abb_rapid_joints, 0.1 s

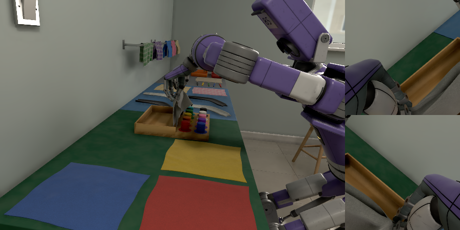R joints 137 59 -84 106 75 -74 41, 593 -230 151, 0 0 -100, 99 13 0, 0, tips 17 38 124, 22 51 126, 5 48 125, -13 47 122. L joints 144 17 -92 93 71 -79 72, 592 -46 151, 0 0 -100, -99 13 0, 0, tips 16 -40 125, 22 -51 126, 6 -49 124, -13 -47 122. Torso joints 237. Base. Camera 460 949 385, 13 -95 -29, -99 -15 6
T_ROB_R: MoveAbsJ [137.2,59.3,-83.6,105.6,75.1,-73.8,40.8], vmax, fine, tool0;
T_ROB_R: g_MoveTo 0.0;
T_ROB_R: Set_thumb [16.7,37.9,124.0];
T_ROB_R: Set_index [22.1,50.7,125.8];
T_ROB_R: Set_middle [4.7,47.5,124.8];
T_ROB_R: Set_ring [-12.7,46.9,122.0];
T_ROB_L: MoveAbsJ [143.9,16.8,-92.1,93.2,70.7,-79.0,71.9], vmax, fine, tool0;
T_ROB_L: g_MoveTo 0.0;
T_ROB_L: Set_thumb [15.9,-39.6,124.6];
T_ROB_L: Set_index [22.0,-50.9,125.9];
T_ROB_L: Set_middle [5.6,-48.6,124.4];
T_ROB_L: Set_ring [-12.7,-46.6,121.8];
Set_torso [237.1];
Set_base [0.0,0.0,0.0];

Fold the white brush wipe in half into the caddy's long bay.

T_ROB_R: MoveAbsJ [135.5,59.9,-84.0,106.6,73.7,-72.5,41.5], vmax, fine, tool0;
T_ROB_R: Set_thumb [21.7,78.4,100.3];
T_ROB_R: Set_index [17.2,22.9,110.5];
T_ROB_R: Set_middle [5.1,36.2,118.1];
T_ROB_L: MoveAbsJ [142.5,17.1,-92.9,94.2,69.1,-78.2,72.9], vmax, fine, tool0;
T_ROB_L: Set_thumb [21.7,-82.2,99.5];
T_ROB_L: Set_index [17.5,-23.0,110.8];
T_ROB_L: Set_middle [4.9,-37.3,117.9];
T_ROB_L: Set_ring [-12.7,-46.5,121.8];
Set_base [-0.1,0.0,0.0];
